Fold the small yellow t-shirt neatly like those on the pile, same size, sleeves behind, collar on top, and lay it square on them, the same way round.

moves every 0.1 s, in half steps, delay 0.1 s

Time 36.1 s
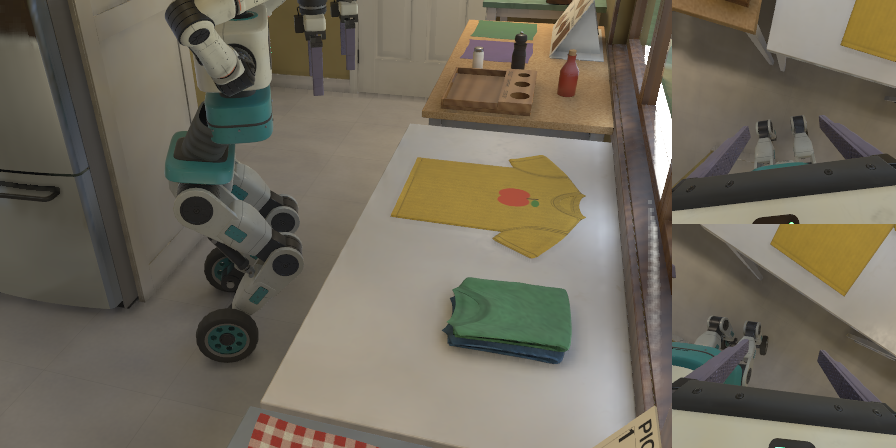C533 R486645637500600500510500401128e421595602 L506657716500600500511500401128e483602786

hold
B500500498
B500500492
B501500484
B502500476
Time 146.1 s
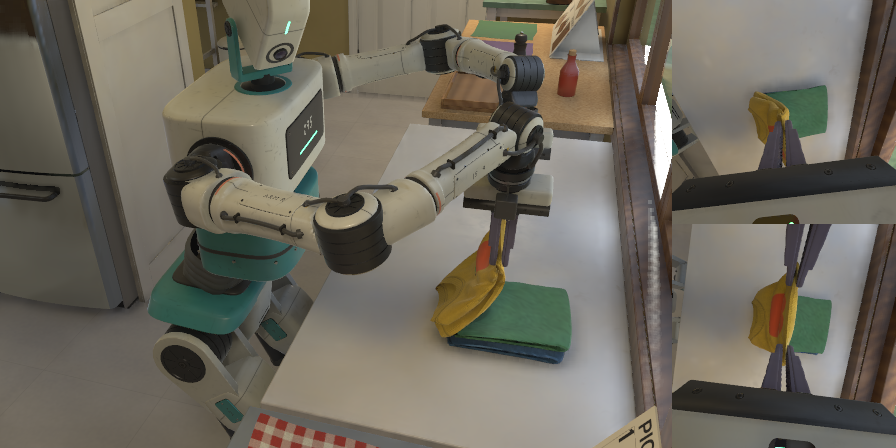C533 R567666475505598517597500474007e505613419 L576666505494598480596500474006e555611590

R525510492 L526510494
R522510492 L525512492
R522512492 L523512494
R523512494 L522512495
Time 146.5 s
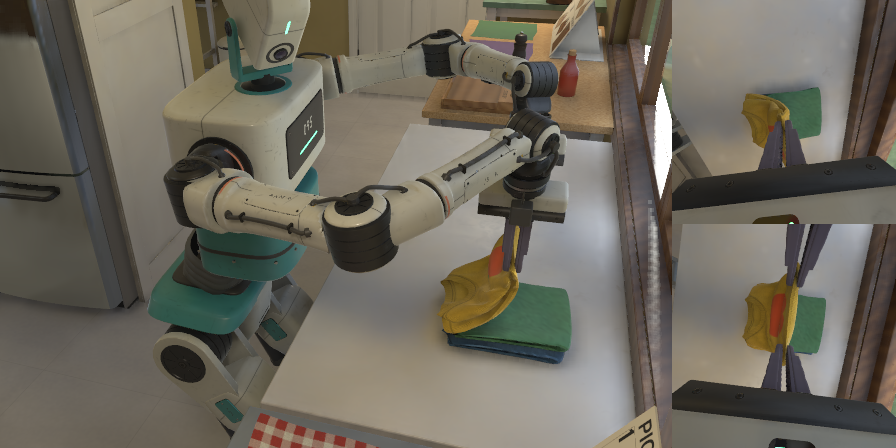C533 R573668473504598517597500474007e507614421 L581668504494598480596500474006e555612586

R523514494 L522514495
R520516493 L520516493
R520518493 L520518493
R520518493 L520518493
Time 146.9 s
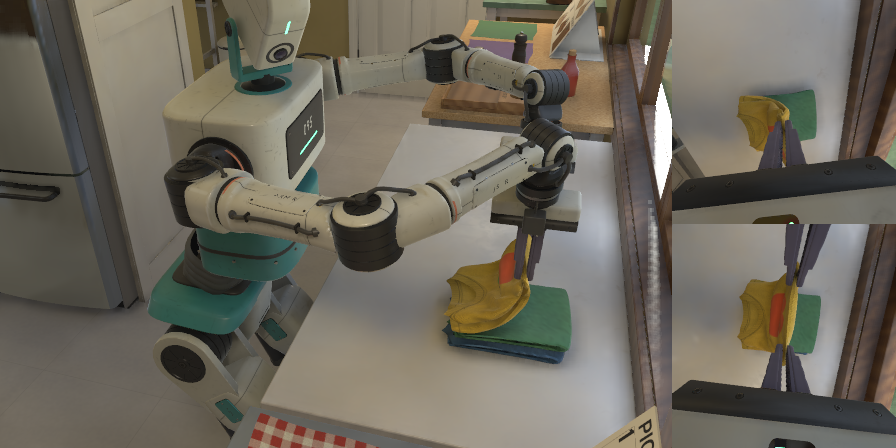C533 R578672472504598517597500474007e509616424 L586672503494598480596500474006e556614583

R519520495 L520520493
R519522495 L519522495
R519522495 L517520496
R517520496 L517520496
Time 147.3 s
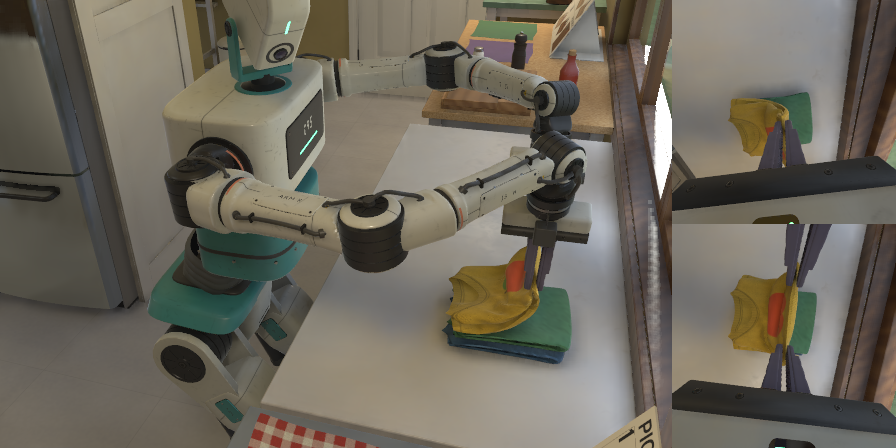C533 R582677471505598517597500474007e511619427 L590677501494598480596500474006e556616580

R516520494 L517522496
R516522494 L516522494
R516524494 L516522494
R515522496e505506509 L516524497
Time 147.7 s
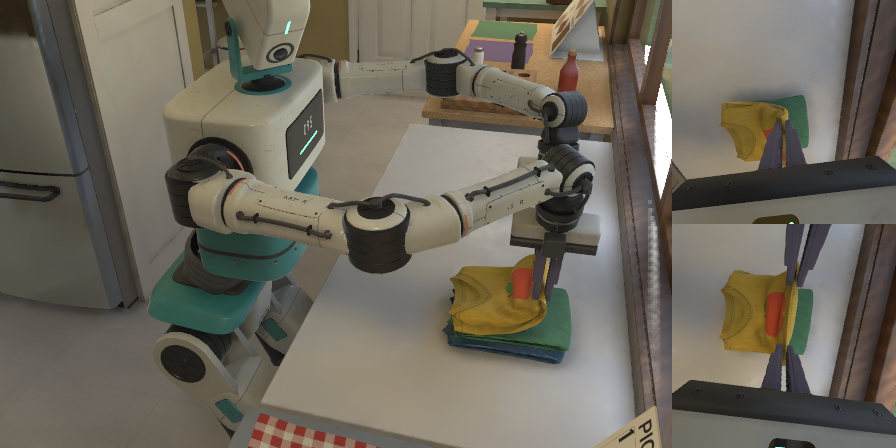C533 R586681470504598517597500474007e513621429 L594681500495598480596500474006e556619577

R513522497e505506509 L515524496
R515524496e507510512 L515524496
R515526496e503510510 L513524497
R513524497 L513524497
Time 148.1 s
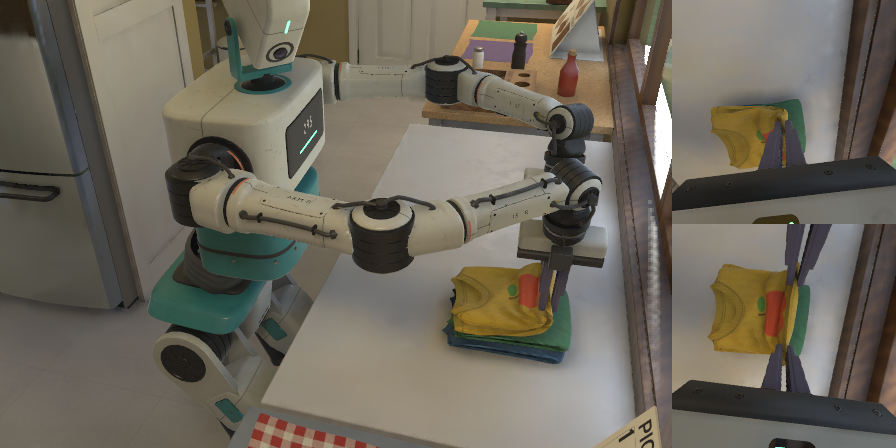C533 R589687469505598517597500474007e515623432 L597687500495598480596500474006e556622573

R513522497499500498500 L513524497
R512522495 L512524498
R510524497 L509522498
R509522498 L507520496
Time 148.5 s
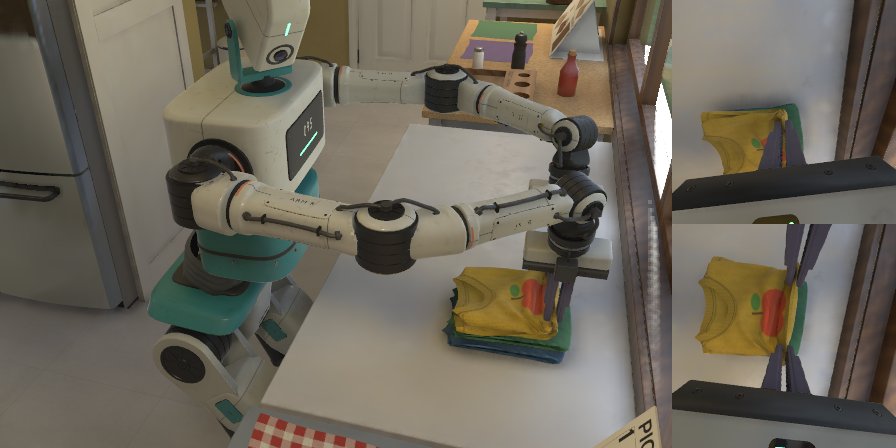C533 R592692468505598517597500474007e516625435 L600692499495598480596500474006e555625570

R506514498 L509516498
R504508499 L506510498
R502506499
hold
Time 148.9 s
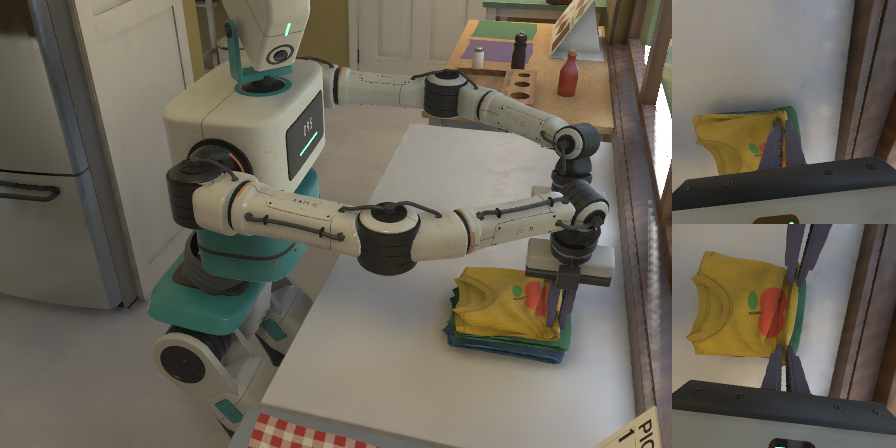C533 R593695468505598517597500474007e517627436 L601695498495598480596500474006e555627568

hold
hold
R503502500500500500503 L501500502500500500510
R504502499500500500513 L503502500500500500514
R507500499497500497500 L507502499497498497500
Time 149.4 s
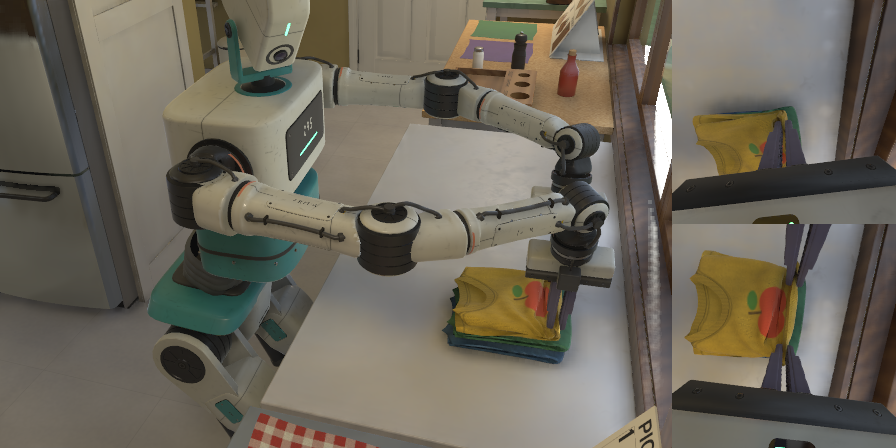C533 R593695468505598517597500474007e517627437 L601695499495598480596500474006e555627568

R510500497498500494523 L510500497498498494524
R512498495498500491500 L512496495499500493500
R510496497498500491512 L510496494498502491506
R509496498498500491500 L507496496497500490500
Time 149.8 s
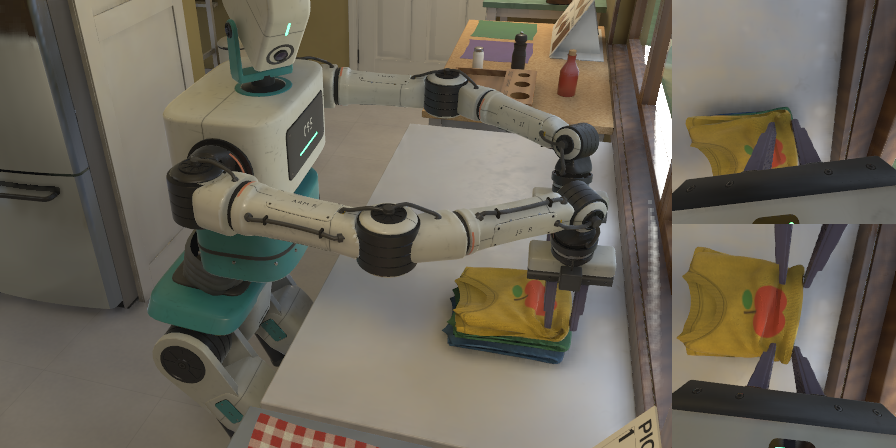C533 R595695467510598515596495474034e517627436 L603695498499598479596495474034e555627569

R509496498498500491500 L507496499497500490500
R509496495498500491500 L509496498496500493500e504488515
R509496495498500491500 L510496497496500493500e503490510
R510496497497500490500 L510494497498500491500
